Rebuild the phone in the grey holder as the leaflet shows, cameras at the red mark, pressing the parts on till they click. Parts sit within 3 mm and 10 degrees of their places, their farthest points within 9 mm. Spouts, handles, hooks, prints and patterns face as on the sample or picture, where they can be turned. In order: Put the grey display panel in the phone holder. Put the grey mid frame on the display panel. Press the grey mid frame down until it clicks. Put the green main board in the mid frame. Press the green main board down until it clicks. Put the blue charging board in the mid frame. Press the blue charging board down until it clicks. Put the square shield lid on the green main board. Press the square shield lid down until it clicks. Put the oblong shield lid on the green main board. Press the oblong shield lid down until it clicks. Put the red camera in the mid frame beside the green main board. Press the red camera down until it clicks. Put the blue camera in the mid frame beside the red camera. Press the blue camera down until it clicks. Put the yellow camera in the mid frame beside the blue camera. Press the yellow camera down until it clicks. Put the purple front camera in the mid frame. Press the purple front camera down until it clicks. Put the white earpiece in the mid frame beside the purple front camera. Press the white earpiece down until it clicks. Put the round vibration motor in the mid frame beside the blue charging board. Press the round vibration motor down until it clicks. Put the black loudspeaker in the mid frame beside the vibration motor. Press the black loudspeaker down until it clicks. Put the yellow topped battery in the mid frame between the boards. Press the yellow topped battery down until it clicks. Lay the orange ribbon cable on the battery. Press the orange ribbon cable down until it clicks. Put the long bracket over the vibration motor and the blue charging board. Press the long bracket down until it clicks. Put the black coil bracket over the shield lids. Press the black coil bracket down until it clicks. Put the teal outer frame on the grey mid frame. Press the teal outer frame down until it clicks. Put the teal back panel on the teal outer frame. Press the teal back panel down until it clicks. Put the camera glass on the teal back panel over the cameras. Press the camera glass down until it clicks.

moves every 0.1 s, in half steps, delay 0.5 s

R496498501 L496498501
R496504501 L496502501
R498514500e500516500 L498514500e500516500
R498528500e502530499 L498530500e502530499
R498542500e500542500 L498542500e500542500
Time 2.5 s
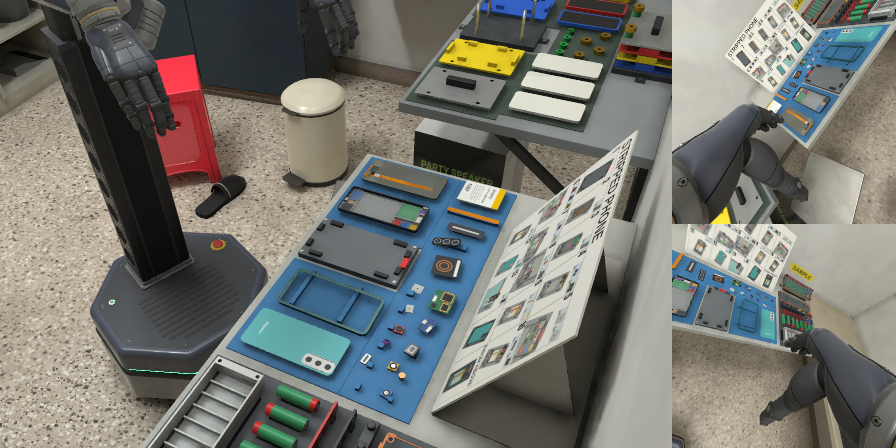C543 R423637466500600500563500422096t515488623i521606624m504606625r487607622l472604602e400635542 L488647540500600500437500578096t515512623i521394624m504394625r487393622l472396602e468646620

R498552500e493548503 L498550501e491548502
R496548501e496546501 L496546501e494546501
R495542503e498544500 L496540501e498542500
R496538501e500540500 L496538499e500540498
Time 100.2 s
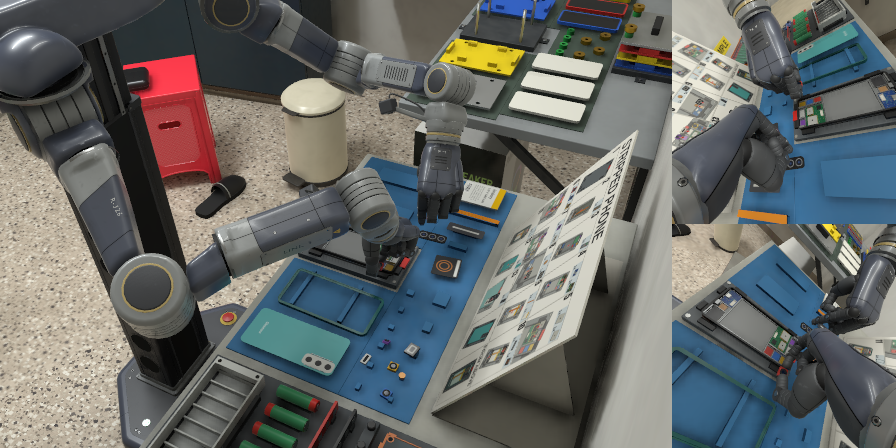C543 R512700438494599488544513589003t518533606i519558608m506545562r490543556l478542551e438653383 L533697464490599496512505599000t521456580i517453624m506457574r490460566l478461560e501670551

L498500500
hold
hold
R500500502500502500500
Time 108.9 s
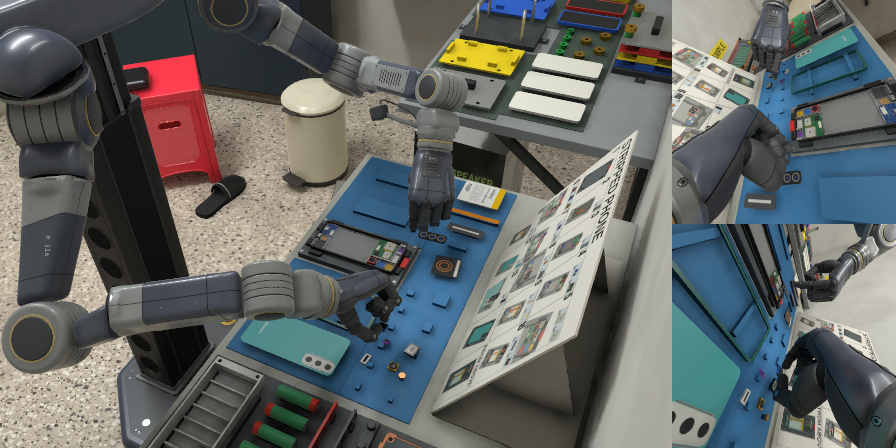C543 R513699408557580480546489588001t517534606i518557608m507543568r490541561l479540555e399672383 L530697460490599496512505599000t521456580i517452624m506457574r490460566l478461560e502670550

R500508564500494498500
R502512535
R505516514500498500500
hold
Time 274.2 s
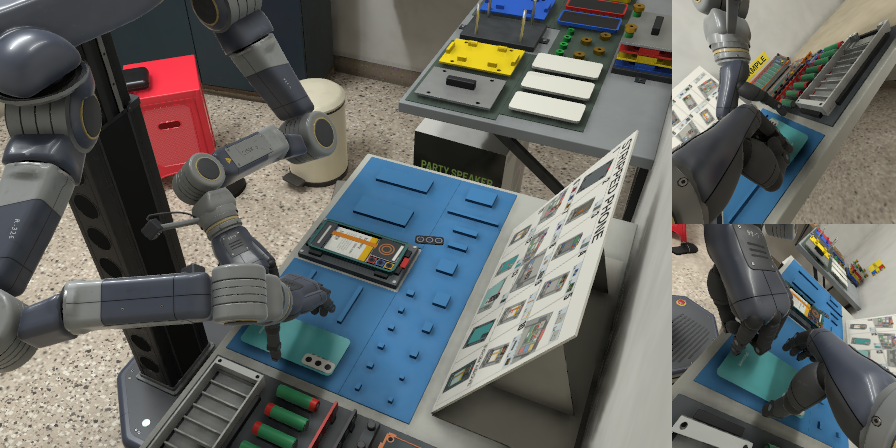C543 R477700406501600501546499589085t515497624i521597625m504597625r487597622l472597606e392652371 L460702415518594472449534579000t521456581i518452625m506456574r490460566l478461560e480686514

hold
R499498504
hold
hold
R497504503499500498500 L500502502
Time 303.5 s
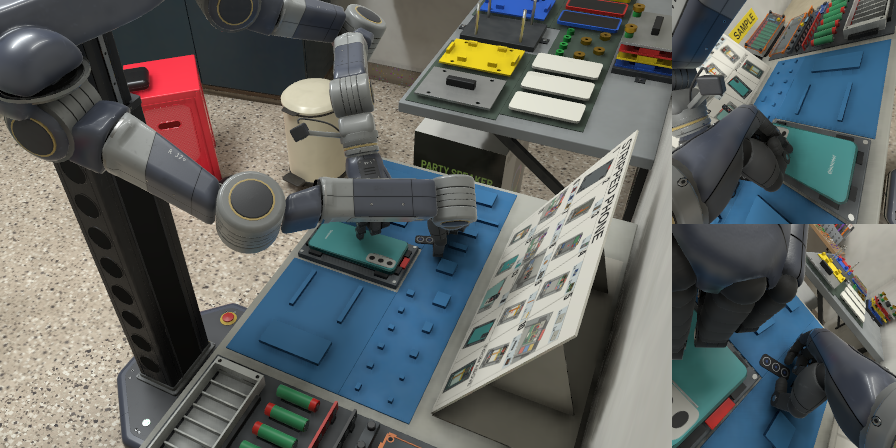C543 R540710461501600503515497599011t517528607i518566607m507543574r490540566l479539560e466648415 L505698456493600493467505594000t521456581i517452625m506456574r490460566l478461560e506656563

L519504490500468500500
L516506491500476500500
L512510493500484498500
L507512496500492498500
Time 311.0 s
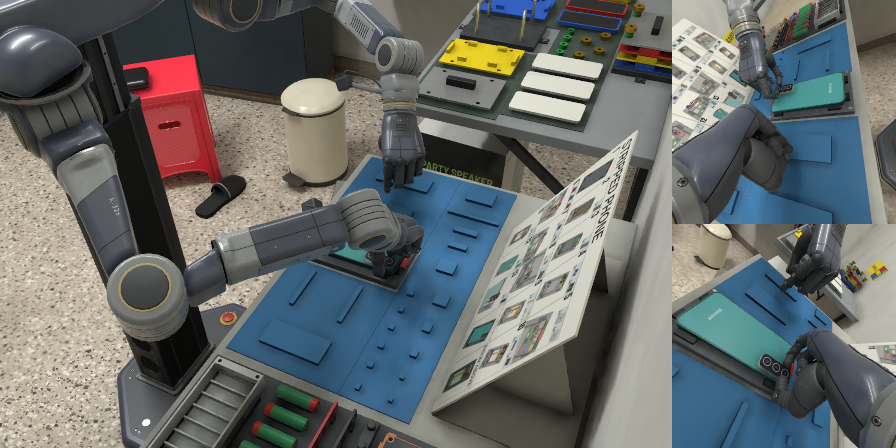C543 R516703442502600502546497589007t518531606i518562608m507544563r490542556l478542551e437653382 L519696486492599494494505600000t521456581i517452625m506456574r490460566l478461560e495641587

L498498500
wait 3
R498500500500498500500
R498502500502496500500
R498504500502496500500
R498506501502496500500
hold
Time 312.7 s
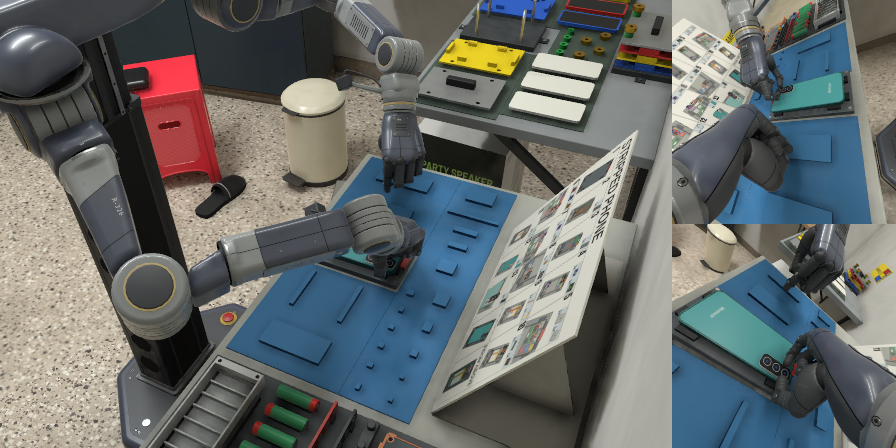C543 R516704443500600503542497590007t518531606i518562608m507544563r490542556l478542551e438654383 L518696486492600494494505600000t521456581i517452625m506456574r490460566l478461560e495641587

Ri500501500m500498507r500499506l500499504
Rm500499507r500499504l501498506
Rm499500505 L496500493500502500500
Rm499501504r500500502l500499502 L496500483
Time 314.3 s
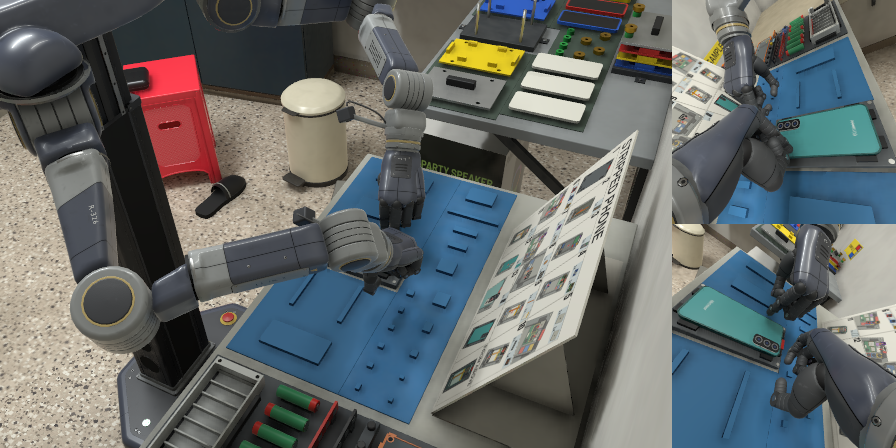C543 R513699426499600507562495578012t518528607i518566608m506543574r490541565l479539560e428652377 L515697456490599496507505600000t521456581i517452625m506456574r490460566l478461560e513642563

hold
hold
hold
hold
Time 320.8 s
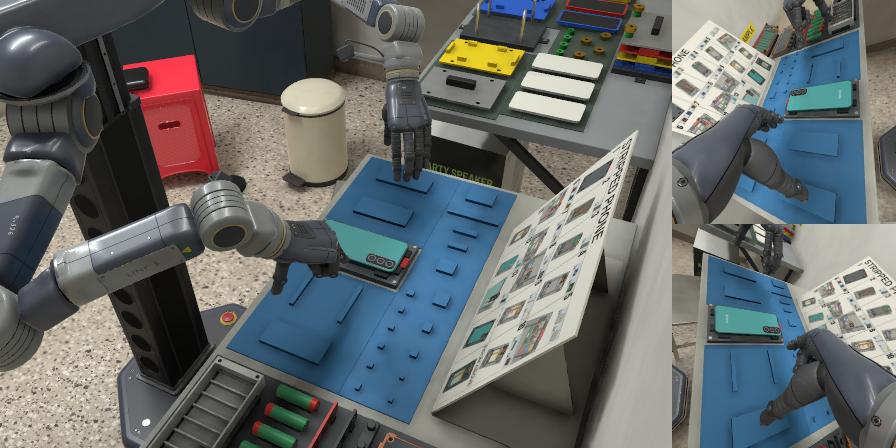C543 R485683420501599511588494547071t515488623i515604624m506543574r490541566l479539560e393650369 L521683491492599494486505599096t515512623i521394624m504394626r487394622l472395602e492635591

done
